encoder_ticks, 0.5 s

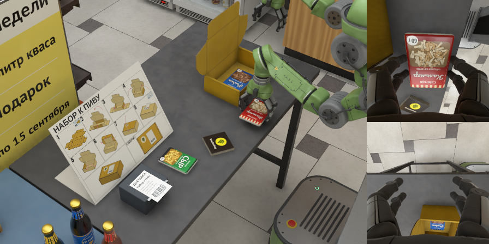R joints 9 9 64 36 132 132 -58, 596 -275 130, 8 0 -100, -100 -2 -8, 101, tips 18 -59 147, 18 59 147, -18 58 147, -18 -58 147. L joints -7 -44 73 77 50 -134 61, 381 160 39, 0 0 -100, -100 -7 0, 85, tips 18 52 147, 18 -49 147, -18 -49 147, -18 51 147. Torso joints 707. Base. Camera -211 1406 1298, 43 -57 -70, -80 -61 0
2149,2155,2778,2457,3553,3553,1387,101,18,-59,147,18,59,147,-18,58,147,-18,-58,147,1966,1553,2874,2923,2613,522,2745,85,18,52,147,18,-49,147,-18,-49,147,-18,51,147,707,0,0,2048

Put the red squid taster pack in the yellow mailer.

2149,2156,2777,2456,3553,3552,1387,101,18,-59,147,18,59,147,-18,59,146,-18,-59,147,1908,1677,3042,2699,2713,385,2890,70,18,37,147,18,-28,145,-18,-28,145,-18,29,146,707,0,0,2048
